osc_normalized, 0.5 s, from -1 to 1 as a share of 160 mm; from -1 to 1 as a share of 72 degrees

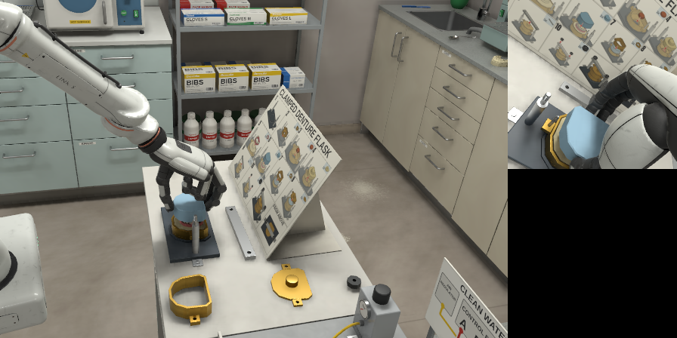R 533 77 93, 0 -1 -100, 99 -16 0, 66, tips 21 22 176, 33 109 178, 9 109 178, -14 60 80, -31 60 73. Base. Camera 225 -909 824, 37 77 -52, 91 -40 6

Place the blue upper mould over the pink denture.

[0.003, -0.003, -0.063, 0.006, -0.004, 0.000, 0.24, 0.000, 0.000, 0.000, 0.000, 0.000, 0.000, 0.000, 0.000, 0.000, 0.000, 0.000, 0.000, 0.000, 0.000, 0.000, 0.000, 0.000, 0.000]
